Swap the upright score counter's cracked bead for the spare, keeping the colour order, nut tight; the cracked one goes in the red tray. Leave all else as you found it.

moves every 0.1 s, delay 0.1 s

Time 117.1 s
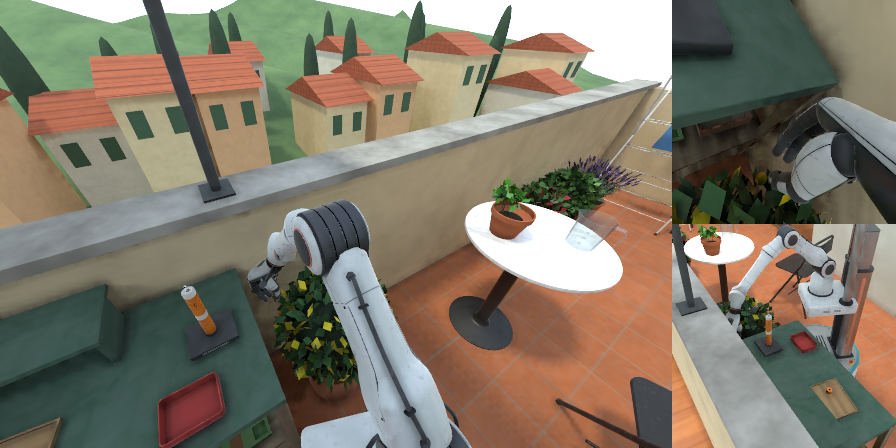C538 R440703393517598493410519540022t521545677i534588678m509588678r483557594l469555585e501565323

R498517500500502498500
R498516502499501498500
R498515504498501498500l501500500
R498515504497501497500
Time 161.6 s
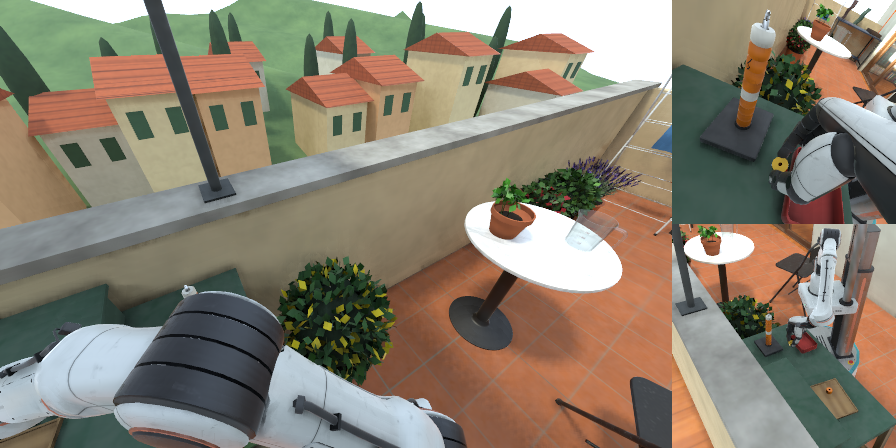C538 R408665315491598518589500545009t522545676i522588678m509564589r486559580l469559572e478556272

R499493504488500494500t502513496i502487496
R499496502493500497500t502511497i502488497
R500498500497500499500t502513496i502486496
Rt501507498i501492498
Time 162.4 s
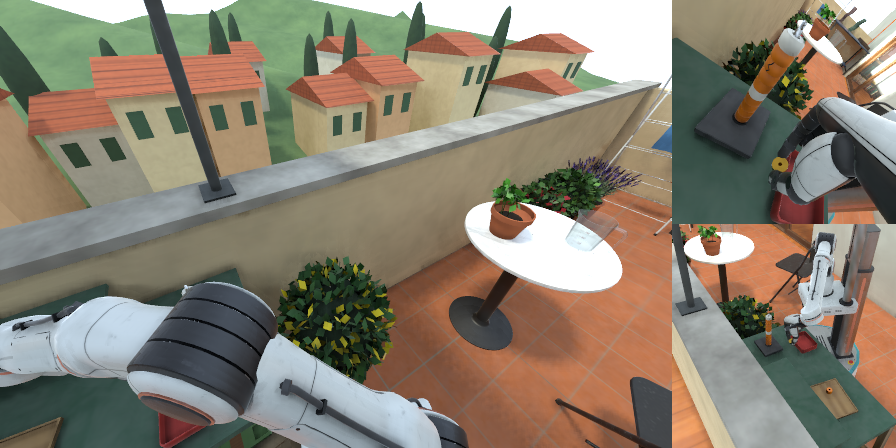C538 R408662315500600500589500545010t522545676i522588678m509564588r486561579l469559572e475559277

hold
hold
R501500500
hold
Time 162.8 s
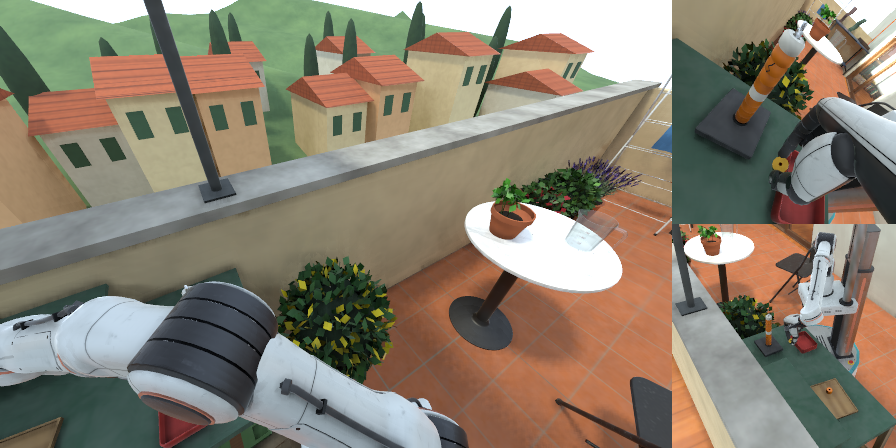C538 R408662315500600500589500545009t522545676i522589678m509564588r486561579l469559572e475559277

hold
R497498497501494500500
R493498494501487500500
R490498491500483500500t501507498i501492498
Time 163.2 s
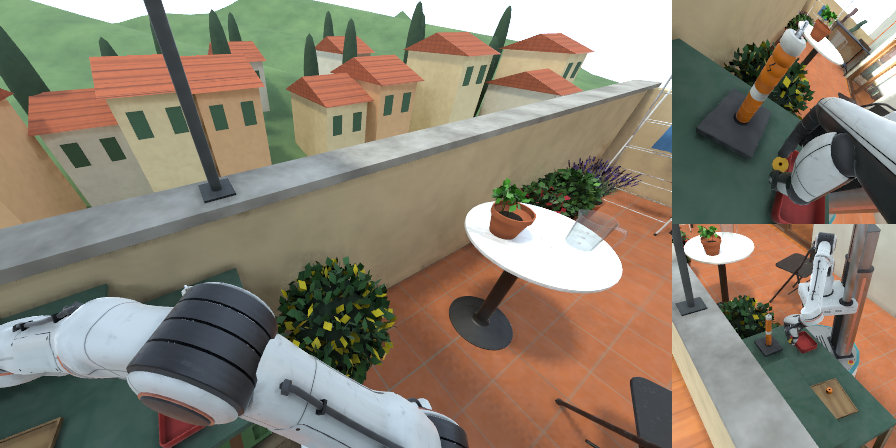C538 R407663315500600500588500548009t521546676i522589678m509564588r486561579l469559572e475559276

R489498491500481500500t501509498i501491498m500500501
R488497492500481500500t502511497i502489497
R489497491500482501500t502512497i502487497
R489498491500482501500t502514497i502485496
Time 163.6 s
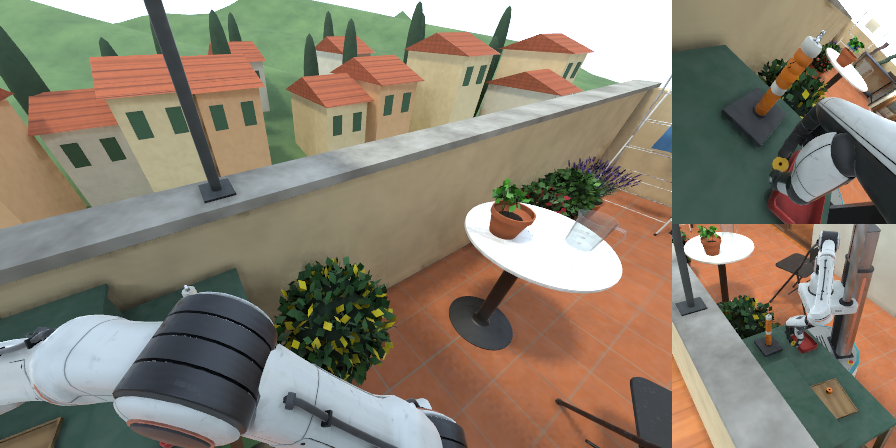C538 R402662311501600500572499570009t522546676i522589678m509563589r486561579l469559572e476557273

R489498492500481501500t502515496i502484495
R489498493500481500500
R490498492500482500500t502516495i503483495
R490498492499482500500
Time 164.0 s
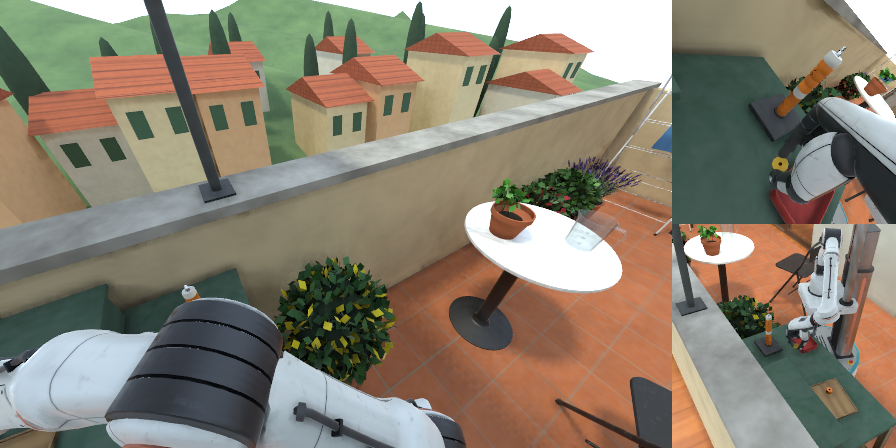C538 R397662308501600500549500587008t522546676i522588678m509563589r486561579l469559572e478555269

R491498493499482500500
R491499494499481499500
R491499494500482499500
R491499494500482499500
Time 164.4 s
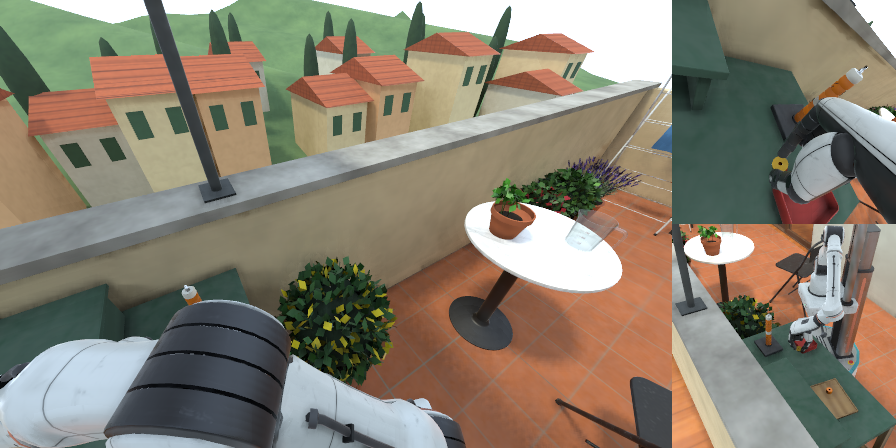C538 R393662305503600499523500597008t522547676i522588678m509564589r486561579l469559572e481553267

R491499494500482498500
R491499494500482498500
R491499494500482499500
R492500494500482499500
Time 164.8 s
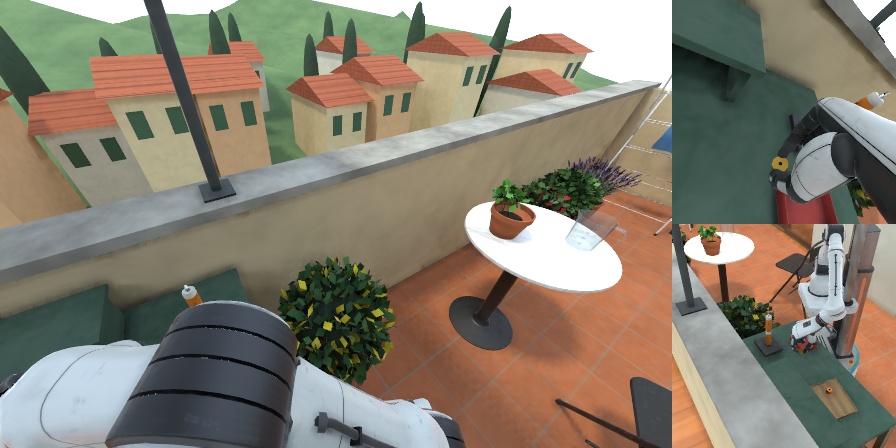C538 R388662302507600501495500600008t522547676i522588678m509564589r486561579l469559572e483551266

R492500494500482498500
R492500494500482498500
R492499494500482498500
R492499493501482497500
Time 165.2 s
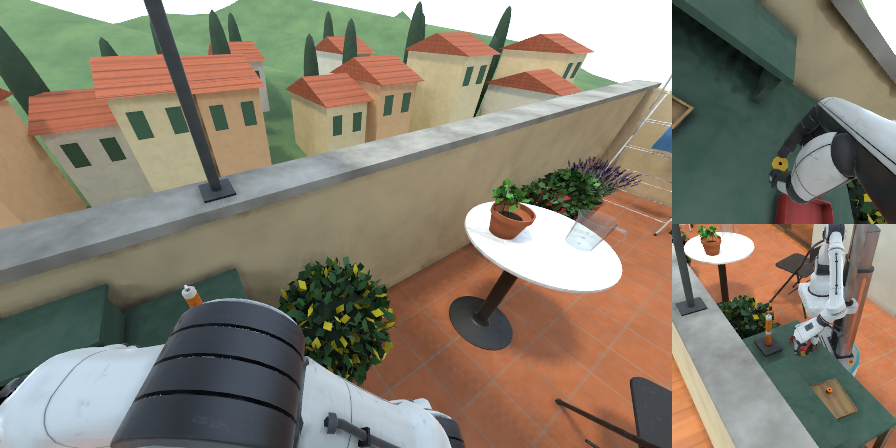C538 R384662300510599503468500595008t522547676i522588678m509564589r486561579l469559572e485550266

R492501493503483496500
R492503494505487492500
R493504495507491489500
R495505496509494487500t502513497i502485496
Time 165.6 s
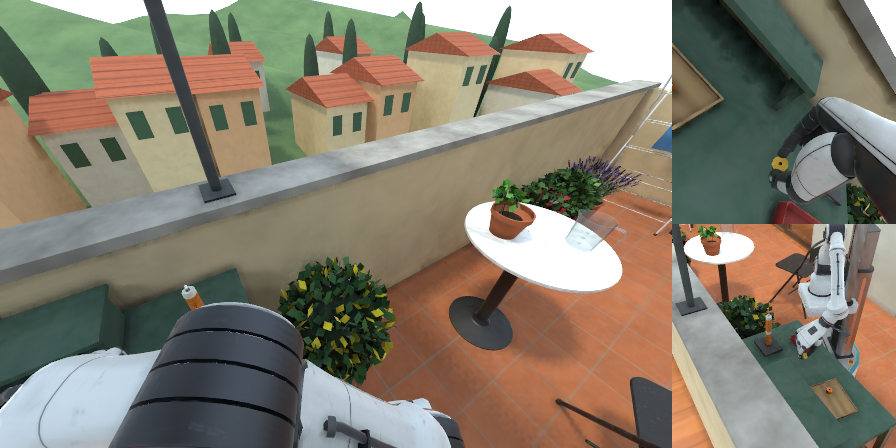C538 R381663297517598511446500584008t522547676i522588678m509564589r486561579l469559572e483551265

R497506497510498486500t501511497i501487496m500501500
R497507497511500485500t501509498i501488497
R497508497511500485500t501512497i501487496
R497508498511500485500t501514496i502485496
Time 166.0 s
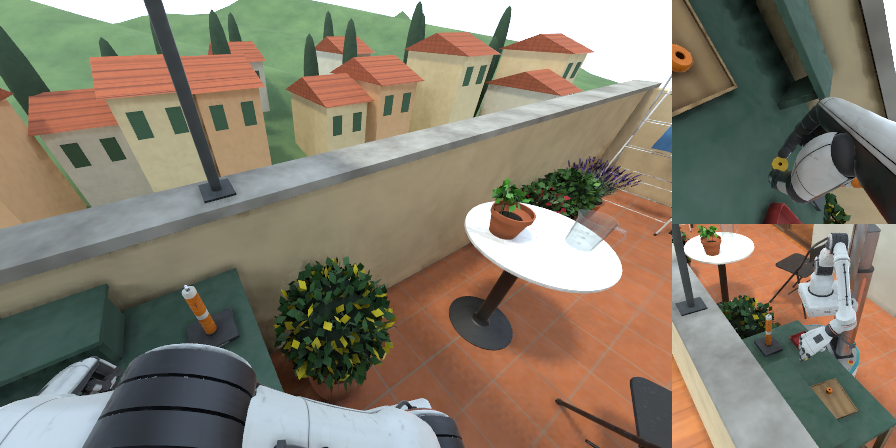C538 R380665296536589526442500582009t522546676i522588678m509564589r486561579l469559572e472560261

R498508498511500485500t502516495i503484495
R498508498511499484500i503483495
R498508498511499484500
R498508498511500484500
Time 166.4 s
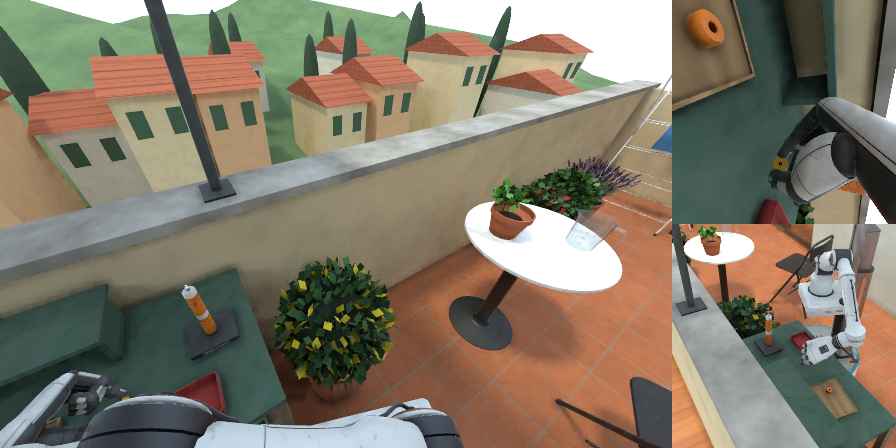C538 R380668296555574539442500581008t522547676i522588678m509564589r486561579l469559572e461576257

R499509499511500485500
R500511499508500490500
R501511500504500495500
R501509501
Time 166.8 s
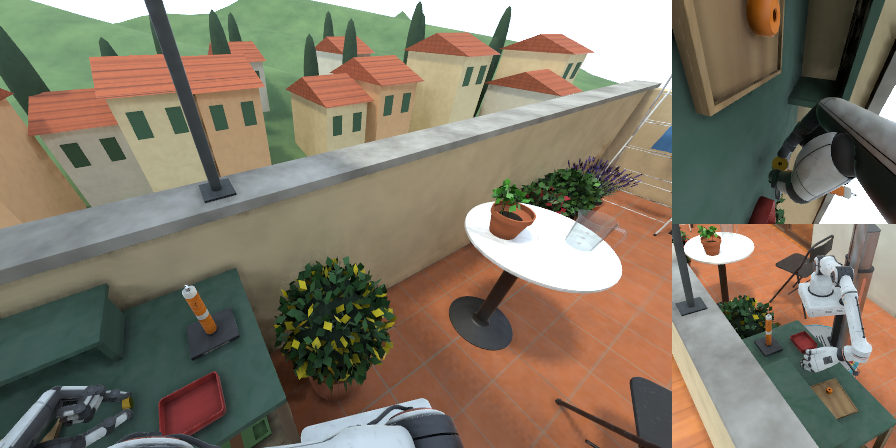C538 R379671296568555548442500581008t522547676i522588678m509564589r486561579l469559572e453593253

R501508501t501512497i502487496
Rt500504499i500495499
Rt500499500i500501500
R501498500500500500500t500499500
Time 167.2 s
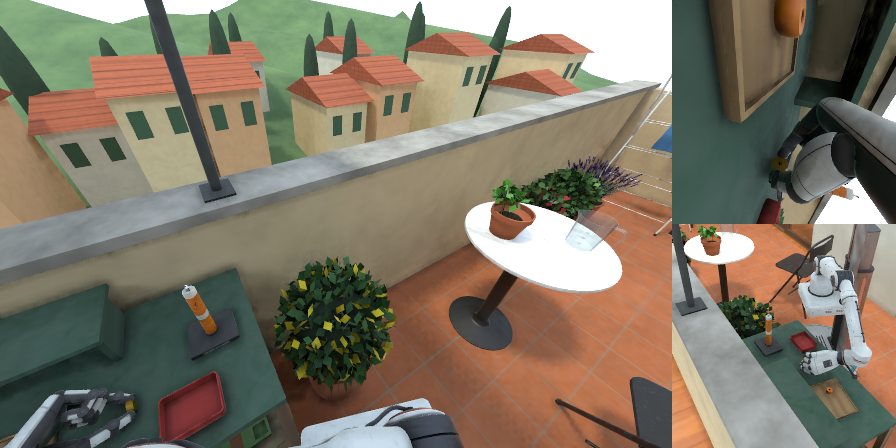C538 R379674296569553549442500581009t522546676i522588678m509564589r486561579l469559572e452597253

Rt500498500i500502500
Rt500498500i500502500
Rt500494500i500505500m500499502r500499502l500499502
Rt500492500i500507500m500501505
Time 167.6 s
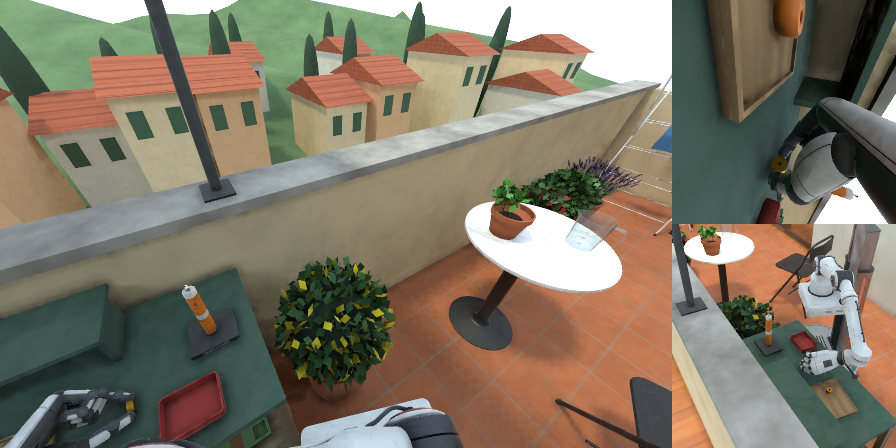C538 R379674296569553549442500581013t522544676i522591678m509564589r486561579l469559572e452597253

R501499501499500501500i499506500m500499507r500497508l501497507
R502498502496500505500t499496500m500498511r500498506l501498505
R503496502492500511500l501497505
R504495502490500515500m500501505r500500503l501498504
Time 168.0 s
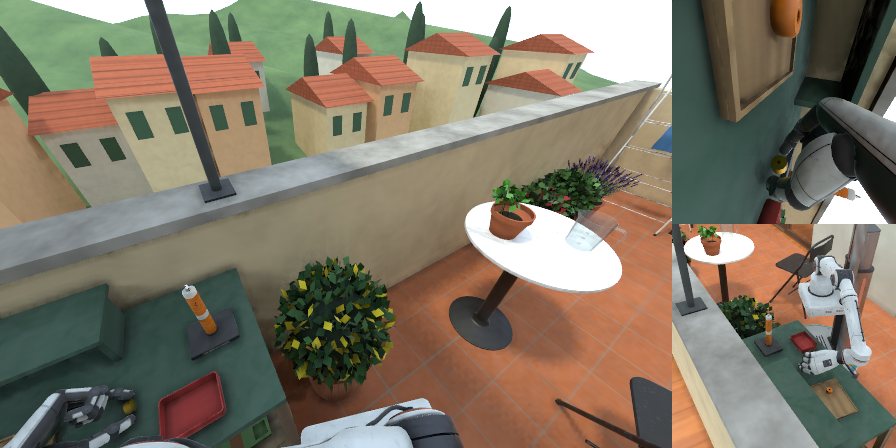C538 R379674296567556548442500581023t522536676i522599678m509563597r486558586l469556578e453594253

R504495502489500516500t500499500m500500503
R504495502489500516500m499500503r500500503l501500503
R504495502489500516500r500500503
R504496502489501516500m500500502r500500503l500501502
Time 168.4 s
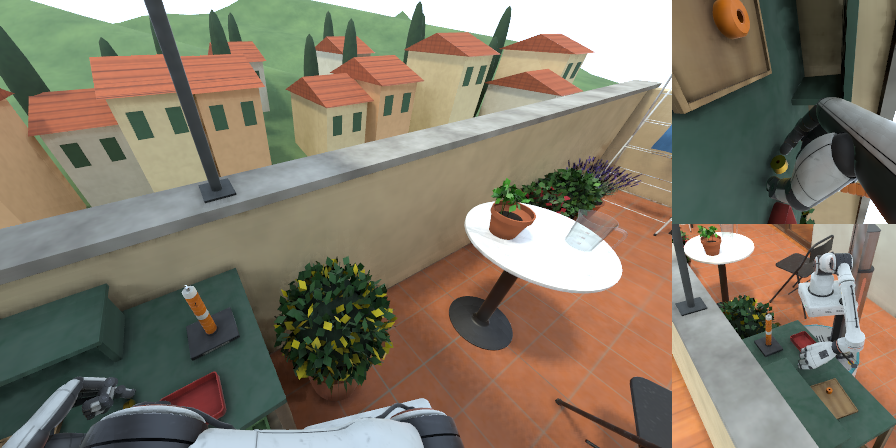C538 R380674297553576538441500581024t521535676i522599678m509562603r486558590l470554582e461576257

R504496502489501515500r500500503
R504496503489500515500m500500501l500501501
R504496503489500516500
R505496503489500516500
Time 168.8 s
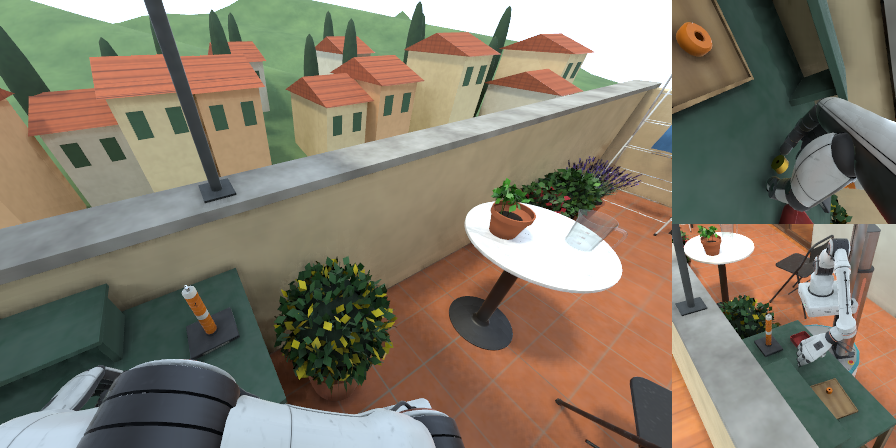C538 R380674297534591525442500581024t521535676i521599678m509562605r486558593l470555584e471562262

R505497503489500515500r500499500
R505497503489501515500
R505498503489501515500
R505498503490500514500
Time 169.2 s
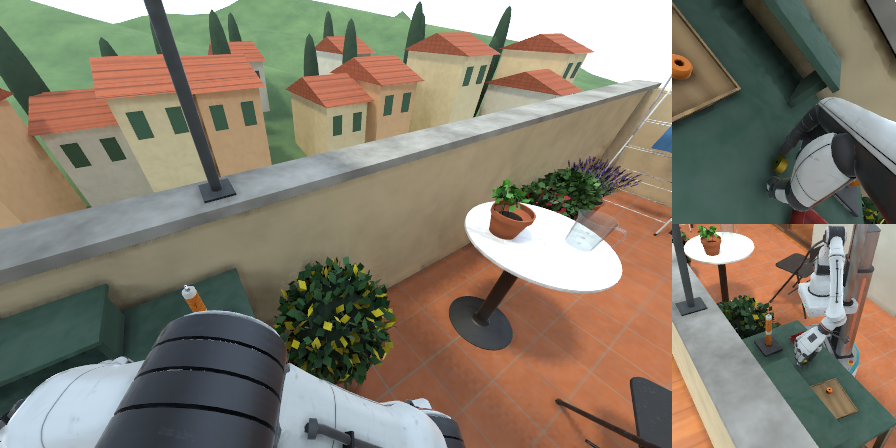C538 R380673297513599509442500581024t521535676i522599678m509562605r486557594l470556584e482552266

R504498503492500512500
R502498502495500507500
hold
R501500500
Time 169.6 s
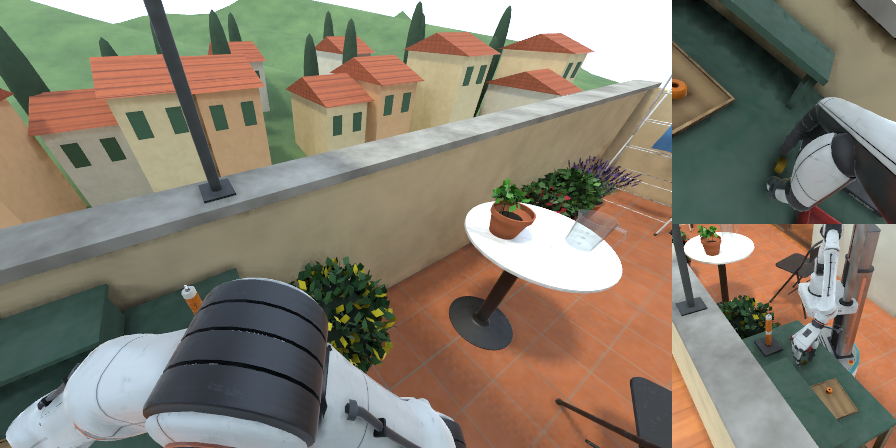C538 R380673297496600497442500581024t521535676i522599678m509562605r486557594l470556584e489547269

hold
Rt500502500i500496499
R500499502500501500500t500508500i500490499
R500500503500502500500t500511500i500487500
R500500502t500511500i501489500
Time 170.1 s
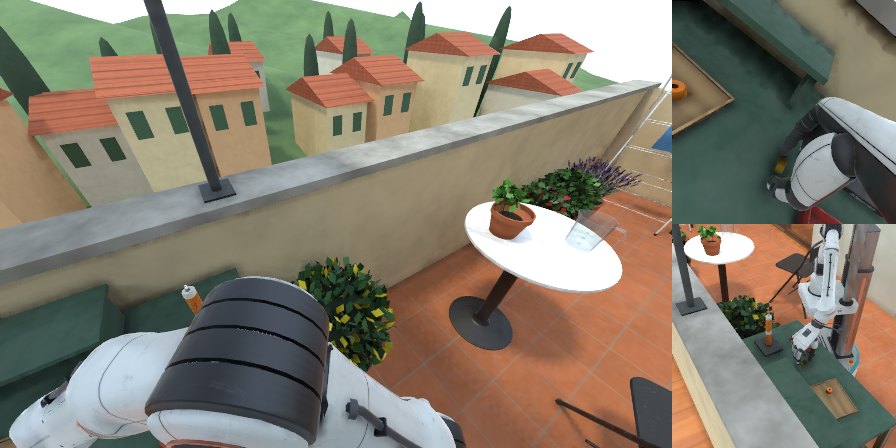C538 R380673297496600497442500582020t521537676i522595678m509562605r486557594l470556584e489547269

Rt500501500i500499500
Rt501505498i501496498m500500498r500501498l501500499
Rt501511496i501489496m500499495r500500496l501500496
Rt502516495i502485495m500500495r500500496
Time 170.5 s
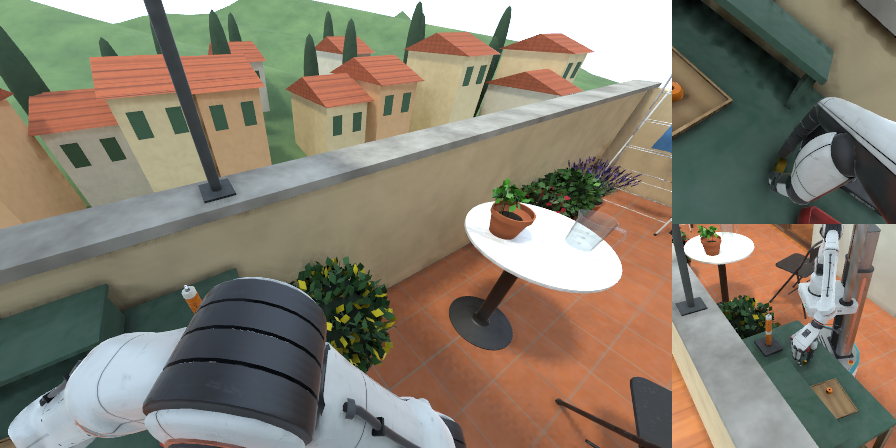C538 R380673298496600497443500582010t521543677i522588678m509562605r486557593l470556584e488547269

Rm500500495r500500496l501501496
Rt501515496i502485495m500500495r500500496l501501496
R501498500r500500496
R500496500502500498500t501510498i502490498m500500496r500501496l500501497
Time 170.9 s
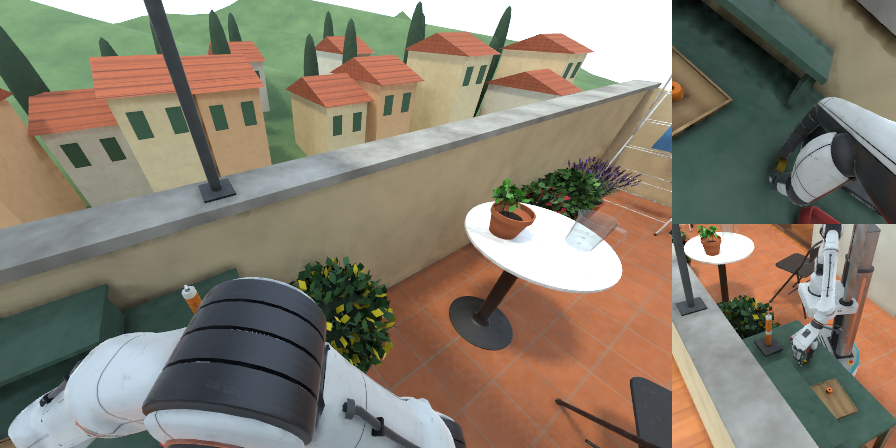C538 R380673298496600497443500582008t522545676i522587677m509562598r486557588l470556579e488547269

R499493499504500495500t501505499i501495499m500500496r499501496l500501497
R498495498507500490500t501507499i501494499m500500496r499501496l500501497
R497498498509500487500m500500496r499501497l500501497
R496500497510500485500t501509498i501492498m500501496r500502497
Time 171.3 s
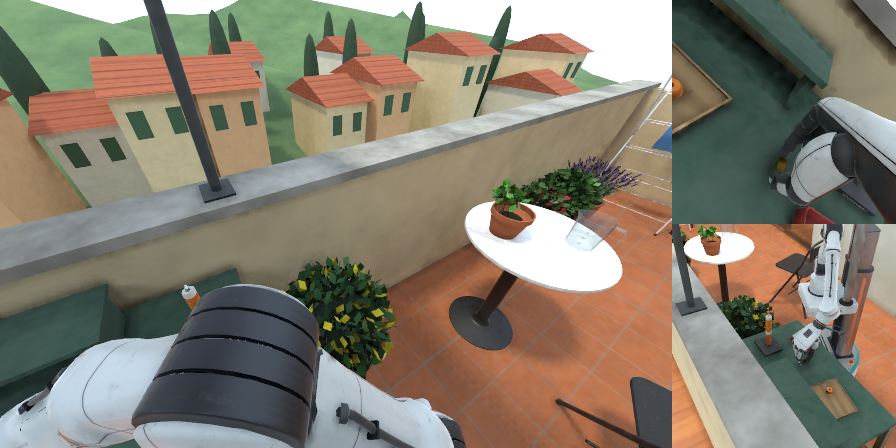C538 R380671298504600503443500582009t522544676i522587678m509562593r486558583l470558575e486549267

R497500497511500484500t501510497i501489497l500501498
R497501496511500484500t501512497i502487496m500502498r500502499
R497502497511500485500t501513496i502486495r499502499
R497502498511499484500t501515496i502484495
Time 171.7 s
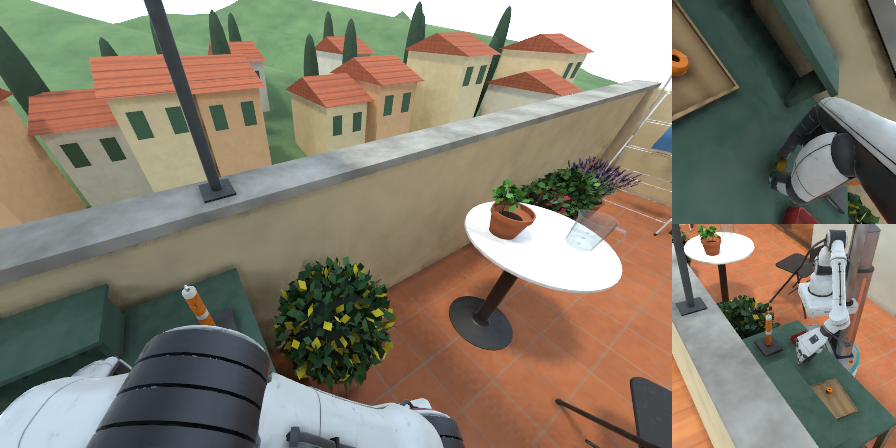C538 R380672297526595518444500583009t522545676i522587678m509563589r486559580l469559572e475557264

R497502498511499484500i502485495
R497502498510500484500t501516495
R497503498510500485500
R497503498511499485500
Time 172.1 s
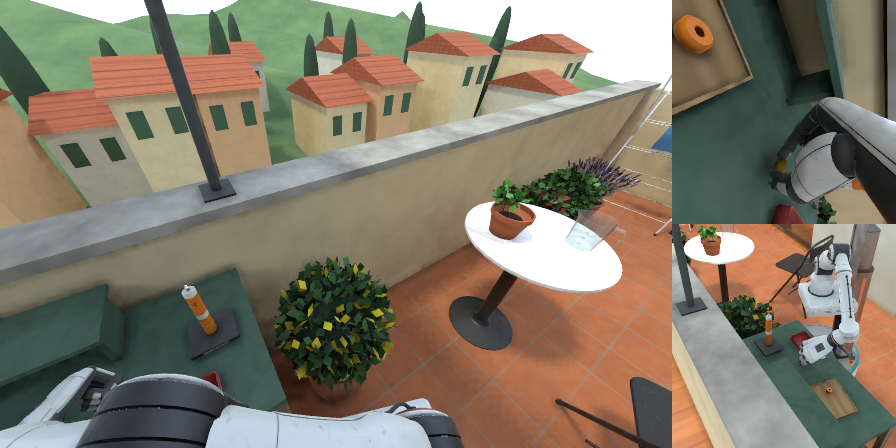C538 R379672297547583532444500583009t522545676i522587678m509564589r485561580l469559572e464570259

R498503498511499484500
R498504498511500485500
R498505498510500486500
R500506499506500490500
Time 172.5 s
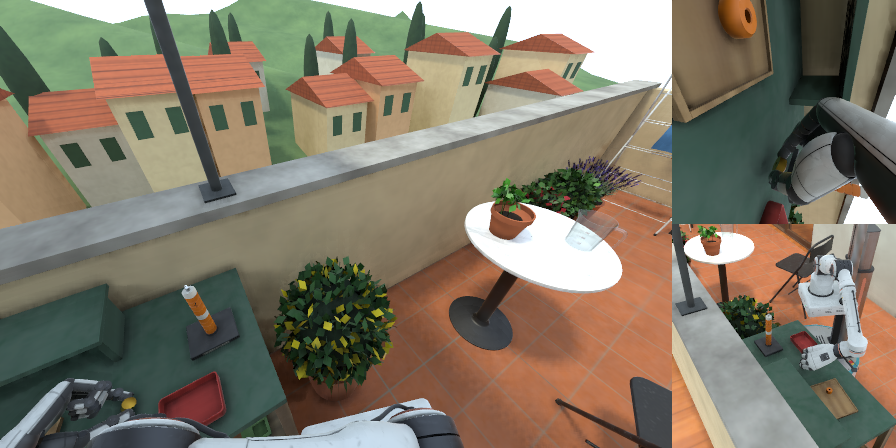C538 R379672297563565543444500583009t522545676i522587678m509564589r485561580l469559572e455587255

R501506501t501511497i501489497
R501503501501499499500t500504499i500496499
Rt500499500i500501500
Rt500499500i500501500
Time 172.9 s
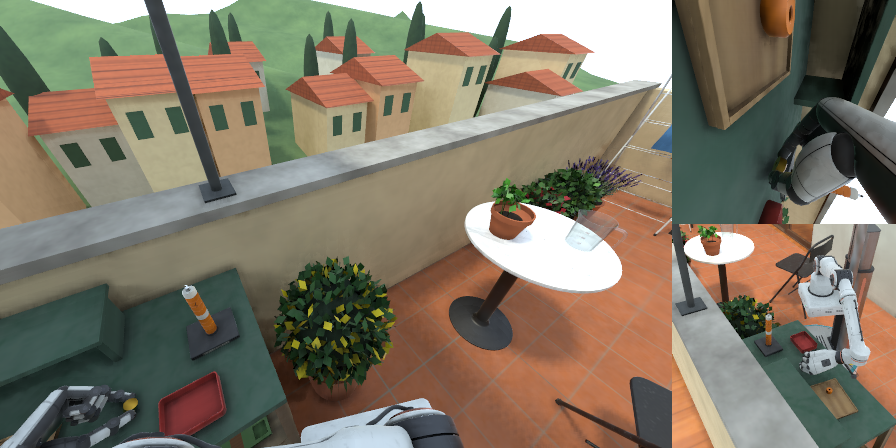C538 R379674297568556547443500582010t522545676i522587678m509564589r485561580l469559572e452596254

Rt500498500i500502500
Rt500498500i500502500
Rt500494500i500506500m500499502r500499502l500499502
Rt500493500i500508500m500500503r501496505
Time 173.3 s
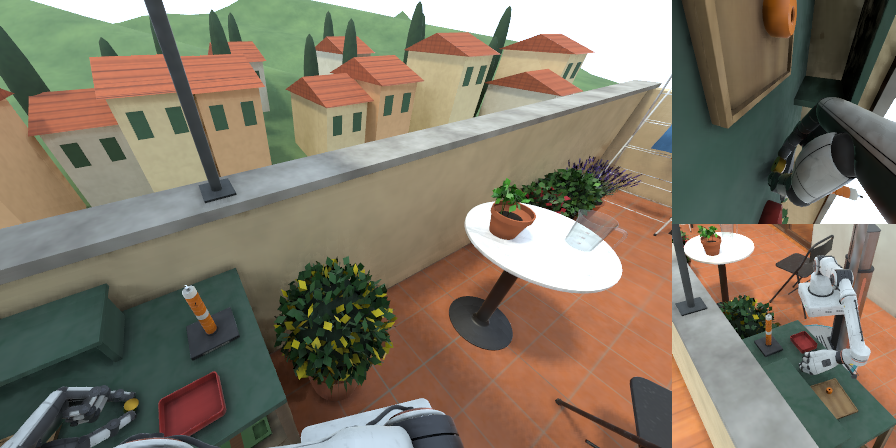C538 R379674297568556547443500582013t521542676i522590678m509564589r485561580l469559572e452596254

R501497501m500498509r500497509l501497507
R501490501i499503500m500499508r500500506l501499505
R501483501499500501500t500499500m499500509r500500504l502497505
R502482501496500506500m499502505r500500503l501498504
